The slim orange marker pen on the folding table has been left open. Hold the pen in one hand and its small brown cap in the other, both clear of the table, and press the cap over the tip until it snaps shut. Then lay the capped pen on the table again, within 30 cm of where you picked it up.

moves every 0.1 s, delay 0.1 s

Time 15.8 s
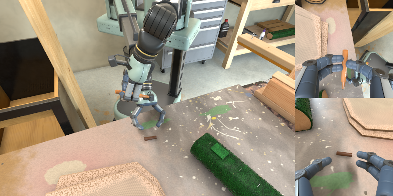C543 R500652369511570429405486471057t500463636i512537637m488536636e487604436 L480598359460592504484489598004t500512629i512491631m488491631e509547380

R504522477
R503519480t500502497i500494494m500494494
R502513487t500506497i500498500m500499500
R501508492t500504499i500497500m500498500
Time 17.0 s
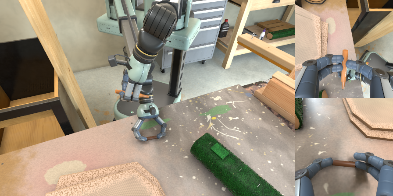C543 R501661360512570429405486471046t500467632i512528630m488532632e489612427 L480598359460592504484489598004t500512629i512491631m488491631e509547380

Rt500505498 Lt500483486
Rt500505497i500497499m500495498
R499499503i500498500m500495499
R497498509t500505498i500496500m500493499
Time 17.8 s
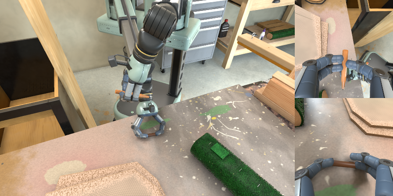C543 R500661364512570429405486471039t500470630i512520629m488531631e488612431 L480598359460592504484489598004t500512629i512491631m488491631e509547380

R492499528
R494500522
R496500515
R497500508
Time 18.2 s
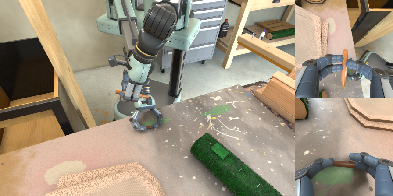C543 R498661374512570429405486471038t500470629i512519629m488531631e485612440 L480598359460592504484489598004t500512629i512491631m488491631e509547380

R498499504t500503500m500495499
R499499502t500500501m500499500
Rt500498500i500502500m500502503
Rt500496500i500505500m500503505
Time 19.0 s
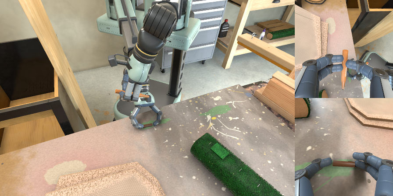C543 R497660376511570429405486471051t500463633i512530633m488533638e485611443 L480597359460592504484489598004t500512629i512491631m488491631e509547380

R499503499t500502499m500514507
R499503500m500516506
R498502502m500514503
R498498504t500499501m500512501
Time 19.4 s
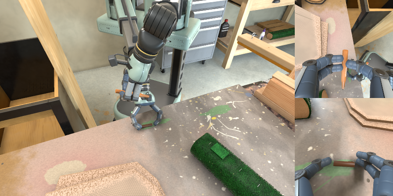C543 R498659376511569429406485471057t500463634i512536636m488539645e485610443 L480597359460592504484489598004t500512629i512491631m488491631e509547380

R498490506501499499500t500499501
R498478507501497501500m500504499
R499475507503491505500t500511495i500488495m500490493
R501481505506483510500t500510495m500488493
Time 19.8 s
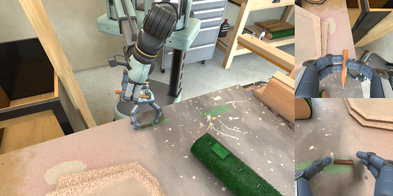C543 R497657378512570430406485470063t500463635i512536636m488551646e484608445 L480598359460592504484489598004t500512629i512491631m488491631e508547380

R502490503508476514500t500508495m500486488
R503495501509472516500i500493498m500487489
R503496501509470517500i500496499m500488491
R504496501509470517500t500499501m500489495
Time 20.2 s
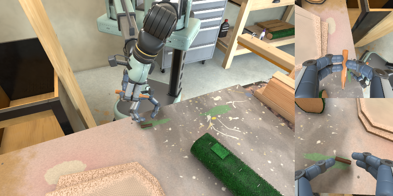C543 R498652379517577439418476448040t500472630i512524631m488534635e482601441 L480598359460592504484489598004t500512629i512491631m488491631e509547380

R504497501509470517500t500490507m500498500
R504497501510470517500t500495503i500498499m500501499
R503497501510470518500t500498499i500499500m500496500
R504497501510471518500t500511495
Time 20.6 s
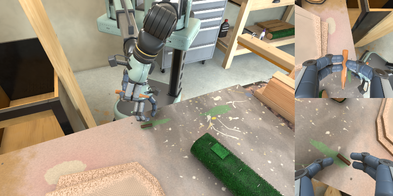C543 R499652380519587454447470421041t500466634i512522631m488527631e483596432 L480598359460592504484489598004t500512629i512491631m488491631e509547380

R504497501509471517500t500501499i500499500m500498500
R504497500509471517500t500501499i500501500m500497500
R504497501510470517500t500501499i500501500m500499500
R505497501510470518500t500505498i500499499m500497499
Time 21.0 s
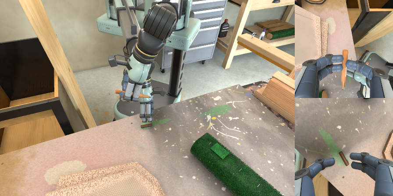C543 R500651380514594470483472405034t500470631i512521630m488524631e487591423 L480598359460592504484489598004t500512629i512491631m488491631e509547380

R504497501508476514500t500507499i500501500m500499500
R503498501505485509500t500503500i500499500m500498500
Rt500503500i500501500m500500501
Rt500501500i500499500m500499500
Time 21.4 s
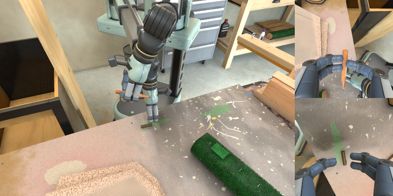C543 R502651381504598482515481403028t500476629i512521630m488521630e493589416 L480598359460592504484489598004t500512629i512491631m488491631e509547380

R499499500i500501500m500501500
hold
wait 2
R500512499500498500500
R500524497500496500500
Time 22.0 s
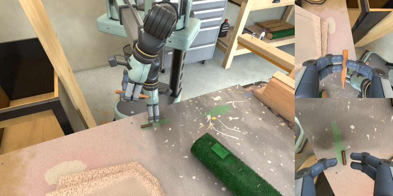C543 R502651381503598483517482403028t500477629i512522630m488522631e493589416 L480598359460592504484489598004t500512629i512491631m488491631e509547380

R500528496501496500500
R500524497501497500500t500505500i500495500m500495500
R501519498
R501516498m500495500
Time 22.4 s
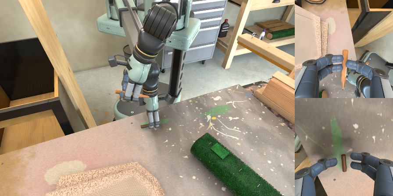C543 R502659380504599484521483404026t500478629i512521630m488521631e493596414 L480598359460592504484489598004t500512629i512491631m488491631e509547380

R501511499t500503500i500495500m500495500
Rt500502500i500495500m500495500
R500502500t500502501m500495500
Rt500502501i500495500m500495500
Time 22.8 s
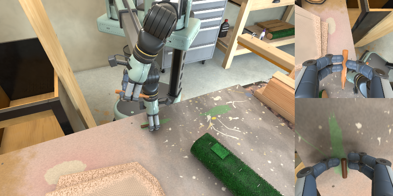C543 R502663379504599484522483404015t500483629i512515630m488515631e494599413 L480597359460592504484489598004t500512629i512491631m488491631e509547380

Rt500503501i500495500m500495500
Rt500503501m500495500
Rt500503501i500495500m500500499
Rt500498501i500495500m500501500
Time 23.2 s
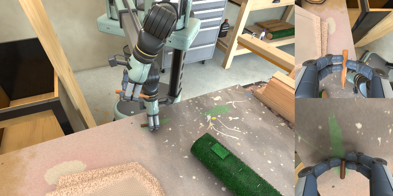C543 R502663379504599484522483404007t500486629i512510630m488510631e494599413 L480598359460592504484489598004t500512629i512491631m488491631e509547380

Ri500495500
Rt500502499i500499498m500496498
Rt500509495i500495495m500490495
Rt500515492i500490493m500485492
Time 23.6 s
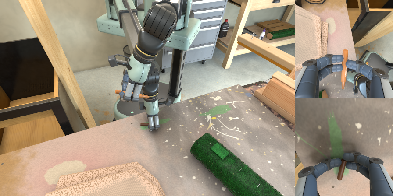C543 R502663379504599484522483404005t500486628i512505630m488511631e494599413 L480598359460592504484489598004t500512629i512491631m488491631e509547380

Rt500515491i500490494m500485492
Rt500515491i500492496
R499494501t500515491i500494497m500483492 L498504502501498501500
R499485502i500494497 L496513503504494502500
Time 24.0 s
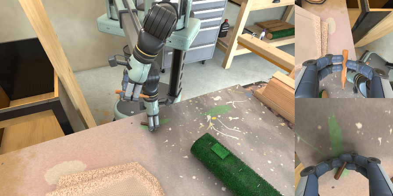C543 R502663379504599484522483404000t500490627i512499626m488509630e494600413 L480598359460592504484489598004t500512629i512491631m488491631e509547380

R500475503497497500500t500515490i500493496m500482491 L494522504507490503500
R503469505493491500500t500516489m500481490 L494526504509488504500
R506470507487483500500 L493527505510487504500
R508476508483477500500 L494527506510487504500
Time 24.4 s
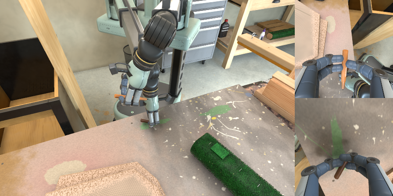C543 R502657380504598481525481405000t500491629i512498627m488509631e493595416 L478604360457590506476482595004t500512629i512491631m488491631e509553380

R508482508479474501500 L493526506510487504500
R508484509477473502500 L494526506510487503500
R508482510476473504500 L495524507509488503500
R508480511476474506500 L498521508508490502500
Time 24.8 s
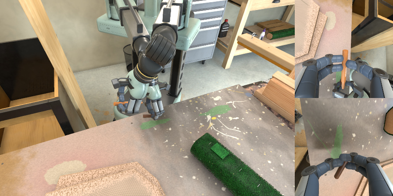C543 R505650382511592462550462422000t500491629i512499627m488509631e492592429 L476613361452587510463470588004t500512629i512491631m488491631e510562380

R507477512475475507500 L502515508505493502500
R506475514474476508500 L505510507503496501500
R503474513476478509500 L507505507
R499474510479482508500 L507503507
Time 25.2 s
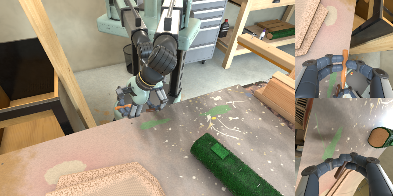C543 R508643385519579442572449454000t500491629i512499627m488509631e490592444 L476619364449585511456463582004t500512629i512491631m488491631e511569382

R497479505485488506500 L505502506
R497487502491493504500
L501500501
R499498500
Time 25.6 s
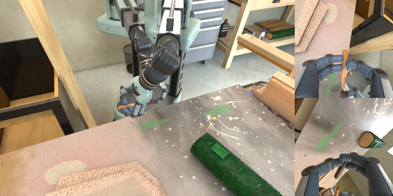C543 R508636387524568431582448477000t500491629i512499627m488509631e487591453 L478620366449585511456462581004t500512629i512491631m488491631e513570384

hold
hold
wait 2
R499500502500497502500 L501501503
R498501502499494504500 L503503505
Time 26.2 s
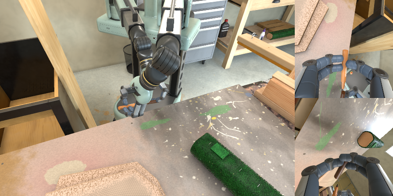C543 R508635387524568431583449479000t500491629i512499627m488509631e486591453 L478620366449585511456462581004t500512629i512491631m488491631e513570384

R496501503499491507500 L504505507
R496502503499490508500 L504505507
R496502503499490508500 L504505507
R496501503499490507500 L504504507
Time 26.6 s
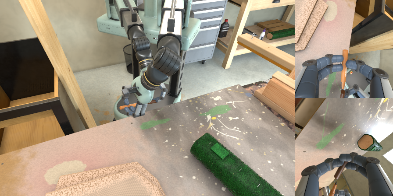C543 R507636388525569432588454486000t500491629i512499627m488509631e485591453 L479622367449585511456462581004t500512629i512491631m488491631e514571385

R497501502499493505500 L503503505
hold
hold
hold
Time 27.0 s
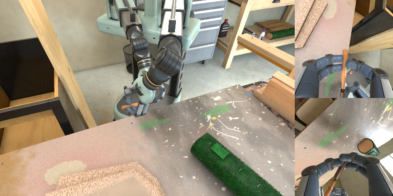C543 R506637389527570434592460495000t500491629i512499627m488509631e484591453 L481623369449585511456462581004t500512629i512491631m488491631e515572387

hold
Rt500516487i500493495m500481490
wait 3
L500500501
L501501502
L502501503
L504501504
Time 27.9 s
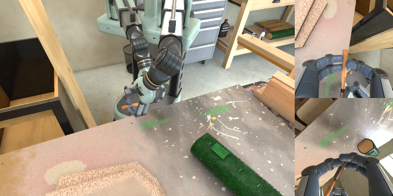C543 R506637389527570434592460495000t500491629i512498627m488509631e484591453 L481624369449585511456462581004t500512629i512491631m488491631e516573387

L504501504
L503501503
hold
hold
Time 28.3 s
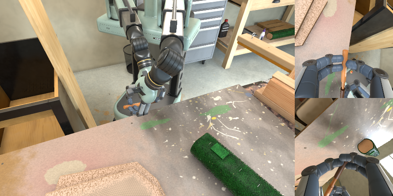C543 R506637389527570434592460495000t500491629i512498627m488509631e484591453 L482624370449585511456462581004t500512629i512491631m488491631e517573388

hold
R497497499 L502500502
R495496497 L504502504
R493495496 L506503506
R493496495 L506503506
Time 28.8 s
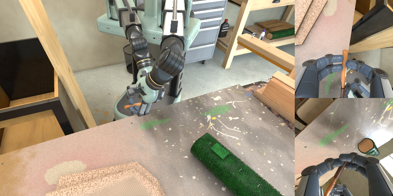C543 R505636388527570434592460495000t500491629i512498627m488509631e483591453 L483625371449585511456462581004t500512629i512491631m488491631e517574389

L505501504
hold
hold
hold
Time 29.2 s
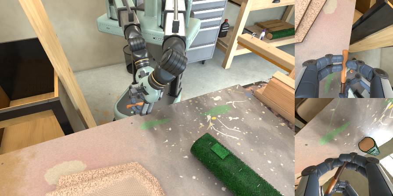C543 R504636387527570434592460495000t500491629i512498627m488509631e482590452 L485626372449585511456462581004t500512629i512491631m488491631e519574390

Lt500487490i500510495m500510495
Lt500495497i500504499m500504499
Lt500501500i500499500m500499500
Lt500503500i500497500m500497500
Lt500505499i500495499m500495499
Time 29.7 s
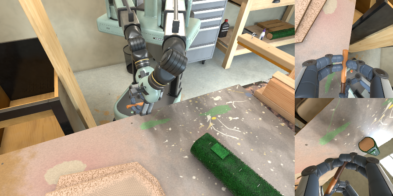C543 R504636387527570434592460495000t500491629i512498627m488509631e482590452 L485625372449585511456462581006t500513629i512491631m488491631e519574390

Lt500509501i500490499m500490499
Lt500506500i500492500m500492500
Lt500503500
L499499501t500499500m500498500
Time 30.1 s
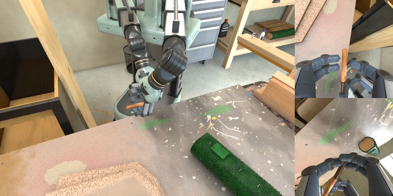C543 R504636387527570434592460495000t500491629i512498627m488509631e482590452 L485626372449585511456462581021t500521629i512482630m488482630e519574390

hold
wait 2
L496499498502502496500
L493498496505504492500
L490498494507505488500
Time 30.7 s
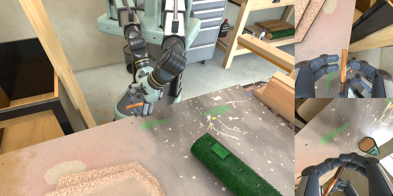C543 R504636387527570434592460495000t500491629i512498627m488509631e482590452 L484626372451586513456462581021t500519629i512481631m488481630e518574390

L489497494508505487500
Rm500482491 L489497494508505487500
L489497494507505487500t500495500i500505500m500505500
L492498495505504491500
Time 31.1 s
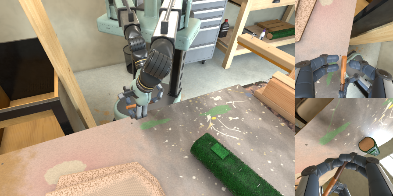C543 R504636387527570434592460495000t500491629i512498627m488509631e482590452 L481625370465591523455462581021t500519629i512481631m488481630e509571382

L494499497t500495500i500505500
L497499499t500497500i500505500m500505500
Lt500497500i500505500m500505500
L499499500t500497500i500505500m500505500
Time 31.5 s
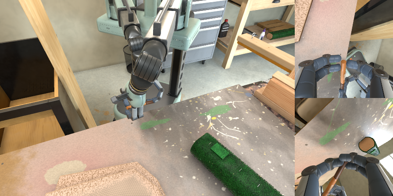C543 R504636387527570434592460495000t500491629i512498627m488509631e482590452 L480625369471592527455462581010t500514630i512487631m488487630e503570377

Lt500502500i500505500m500499500
Li500505500m500499500
Li500505500
Lt500493496i500504497m500506497
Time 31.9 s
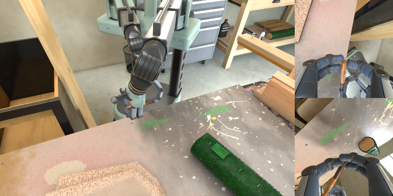C543 R504636387527570434592460495000t500491629i512498627m488509631e482590452 L479625369471592527455462581008t500515630i512493631m488487631e503570377

Lt500487493i500507495m500511495
Lt500490495i500504496m500508496
Lt500492496i500503498m500509496
Lt500492496i500502499m500512494
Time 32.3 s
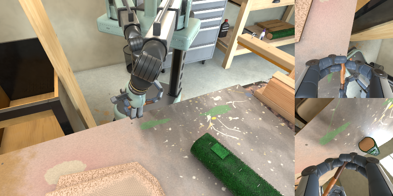C543 R504636387527570434592460495000t500491629i512498627m488509631e482590452 L479625369471592527455462581000t500510628i512498627m488488631e503570377

Lt500491494i500503498m500513492
Lt500489493i500504497m500515491
Lt500488492i500505497m500516490
R499498499 L500499502t500487491i500505496m500517489
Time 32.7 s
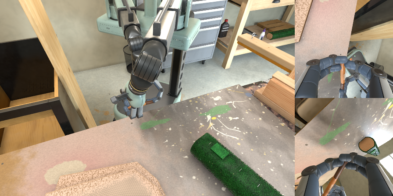C543 R504635387527570434592460495000t500491629i512498627m488509631e482590452 L479625369471592527455462581000t500509628i512500626m488488631e503570377

R497498498 L502500503t500486491i500507496m500519489
R495497497 L504501504
R494496496 L506502505
R493496495 L506503505t500486491m500521488
hold
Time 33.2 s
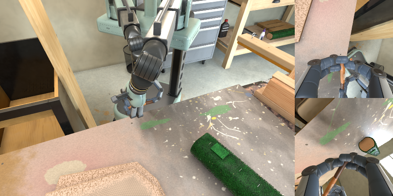C543 R504635387527570434592460495000t500491629i512498627m488510632e482590451 L480625370470592527456462581000t500509628i512501627m488487631e503570378

hold
Rt500515488m500480489 Lt500485489i500507495m500519489
hold
hold
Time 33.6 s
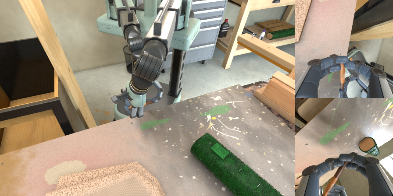C543 R504635387527570434592460495000t500492629i512498627m488511632e482590451 L480625370471592527456462581000t500508628i512501627m488487631e503570378

R493495495 L506502505
hold
R492495494
L506503505
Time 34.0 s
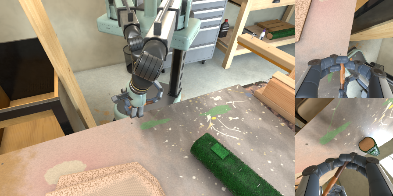C543 R504635387527570434592460495000t500492629i512498627m488511632e482590451 L480625370471592527456462581000t500508628i512501627m488487631e503570378

hold
hold
hold
R495497497 L504501502
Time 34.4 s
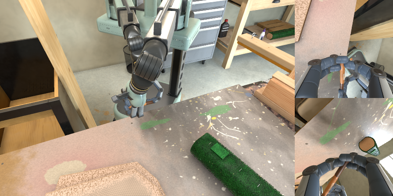C543 R503635386527570434592460495000t500492629i512498628m488512633e481590451 L480625370471592527456462581000t500508628i512501627m488487631e503570378

R497498499 L502500501
R499499501 L500499499
R501500502 L498498499
L497498499
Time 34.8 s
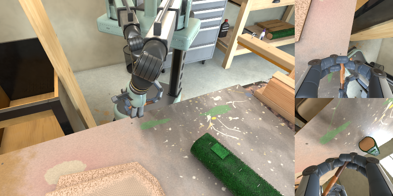C543 R503635387527570434592460495000t500492629i512498628m488511632e481590451 L480625370471592527455462581000t500508628i512501627m488487632e503570378

R502500501
hold
hold
R501500501 L500499500t500488492i500505496m500516492
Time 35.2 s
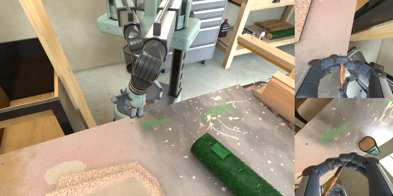C543 R504635387527570434592460495000t500492629i512498628m488510632e482590452 L480625369471592527455462581000t500508628i512502627m488487632e503570377

L500499501t500496498i500502499m500506498
Lt500501500i500499500m500499500
L500499501t500503500i500497500m500497500
Lt500506500i500494500m500495500
